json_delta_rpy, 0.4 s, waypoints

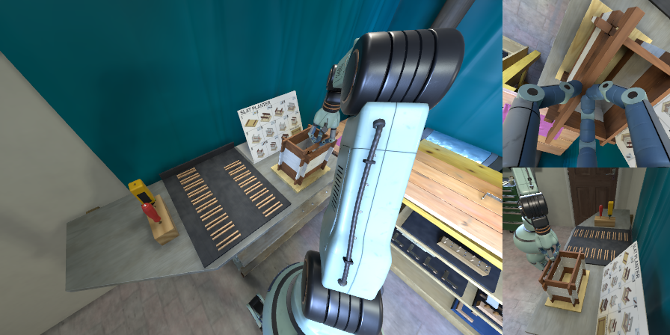R 324 -401 246, 0 -2 -100, 100 0 0, 3, tips 0 -14 143, 5 6 141, -5 6 141. Base. Head -36 47. Camera 36 163 691, 55 -40 -73, -59 -81 0

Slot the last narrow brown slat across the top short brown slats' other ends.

{"arm": {"position": {"x": -0.1, "y": 0.0, "z": -2.3}, "grip": 0.13, "thumb": {"thumb_x": 0.0, "thumb_y": 22.7, "thumb_z": -15.0}, "index": {"index_x": -23.0, "index_y": -15.8, "index_z": -21.4}, "middle": {"middle_x": 23.9, "middle_y": -16.0, "middle_z": -22.7}}, "base": {"forward": -0.2, "left": 0.1, "turn_left": 0.0}}
